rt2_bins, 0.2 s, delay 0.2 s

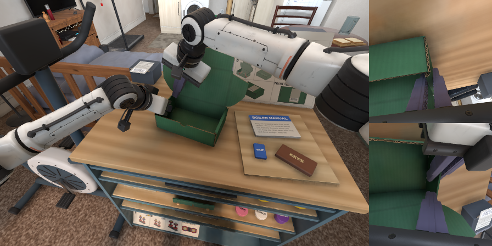R 645 80 101, 36 26 -90, 34 86 39, 0. L 632 117 42, 68 -24 -69, 36 93 2, 11. Base. Head 5 44. Camera 152 7 431, 72 6 -69, 9 -100 0

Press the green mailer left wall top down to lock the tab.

0 128 129 120 128 128 128 254 128 128 127 127 129 128 239 128 128 128 128 128
